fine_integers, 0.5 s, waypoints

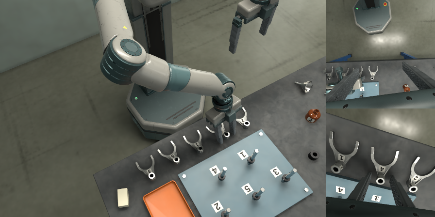R 673 -133 20, 29 1 -96, -3 100 0, 55. L 520 47 300, 0 0 -100, 0 100 0, 128. Camera 940 -532 979, -46 24 -86, 56 83 -7
67338,-13256,2029,-495,28497,50,5509,51998,4658,30038,12,-31396,-18,12800

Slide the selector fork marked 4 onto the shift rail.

67367,-13225,2895,-504,28507,58,0,52026,4638,30029,12,-31405,-15,12800
